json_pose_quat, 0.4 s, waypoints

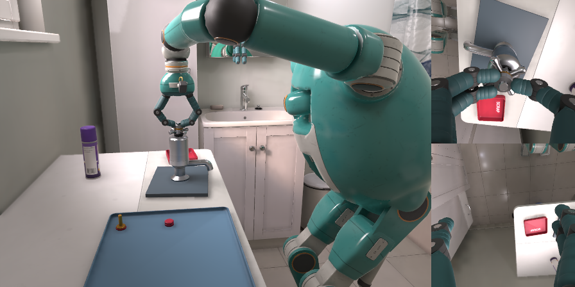R 275 -343 329, 0 0 -100, 0 100 0, 126, tips 0 -75 146, 12 74 147, -12 74 147. L 491 26 164, 0 0 -100, 99 15 0, 13, tips 0 18 129, 12 -12 130, -12 -14 131. Base. Camera 469 931 374, -8 -96 -28, -100 9 0
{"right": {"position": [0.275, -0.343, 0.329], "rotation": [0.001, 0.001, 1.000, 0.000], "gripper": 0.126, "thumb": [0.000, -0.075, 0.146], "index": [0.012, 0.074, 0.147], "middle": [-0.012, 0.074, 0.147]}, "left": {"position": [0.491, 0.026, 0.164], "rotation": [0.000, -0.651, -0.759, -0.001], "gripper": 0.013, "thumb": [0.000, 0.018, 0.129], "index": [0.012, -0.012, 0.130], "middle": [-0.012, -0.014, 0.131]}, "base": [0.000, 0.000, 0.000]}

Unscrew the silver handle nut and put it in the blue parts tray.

{"left": {"position": [0.491, 0.025, 0.166], "rotation": [0.001, -0.253, -0.967, 0.001], "gripper": 0.000, "thumb": [0.000, 0.002, 0.119], "index": [0.012, 0.001, 0.123], "middle": [-0.012, 0.001, 0.122]}}
